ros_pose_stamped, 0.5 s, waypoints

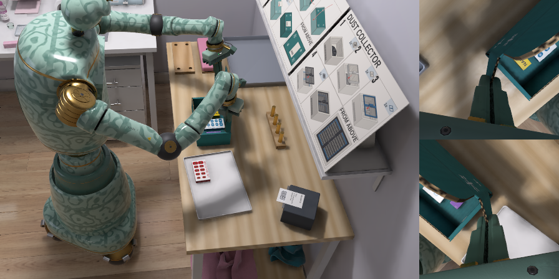R 599 -121 176, 13 17 -98, 82 -57 1, 2. L 600 135 175, 13 -17 -98, -83 -55 -1, 2. Base. Camera 323 -1259 1348, 12 66 -74, 99 -13 4
right_pose: {position: {x: 0.5992, y: -0.1213, z: 0.1759}, orientation: {x: -0.882, y: -0.459, z: -0.099, w: 0.047}}
right_gripper: {position: 0.0017}
left_pose: {position: {x: 0.6001, y: 0.1351, z: 0.1751}, orientation: {x: 0.876, y: -0.471, z: 0.097, w: 0.047}}
left_gripper: {position: 0.0017}
base: {forward: 0.0000, left: 0.0000, turn_left: 0.000}

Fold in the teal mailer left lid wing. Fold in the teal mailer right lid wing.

right_pose: {position: {x: 0.5881, y: -0.1117, z: 0.1740}, orientation: {x: -0.950, y: -0.291, z: -0.109, w: 0.028}}
right_gripper: {position: 0.0000}
left_pose: {position: {x: 0.5881, y: 0.1256, z: 0.1742}, orientation: {x: 0.947, y: -0.301, z: 0.112, w: 0.029}}
left_gripper: {position: 0.0000}
base: {forward: -0.0001, left: 0.0000, turn_left: 0.000}
